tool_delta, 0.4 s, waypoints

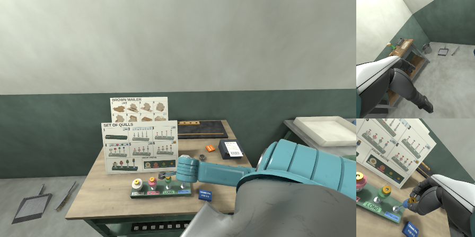R 26 565 343, 0 100 0, 11 0 99, 14, tips 15 33 124, 24 61 125, 6 61 124. L -540 311 -206, -1 100 1, 97 1 -25, 96, tips 15 12 123, 21 -106 124, 4 -106 125. Base. Head -46 36. Camera 1542, 0 59 81, 100 0 0

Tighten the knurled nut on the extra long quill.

R500500499500500488504t500498500i500502500m500502500 L500500500 B500500500 E501500
